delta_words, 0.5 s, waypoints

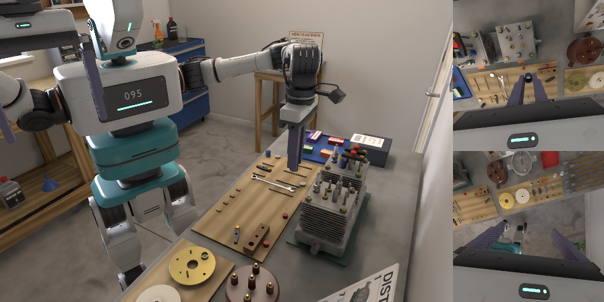R -289 191 448, 0 100 0, -84 0 -55, 128. L 158 414 648, -1 100 0, -54 -1 -84, 21. Base. Camera 652, -2 50 87, 100 5 0

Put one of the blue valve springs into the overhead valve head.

R right 0 L right 95 down 9 near 10 tipright 1 close 3
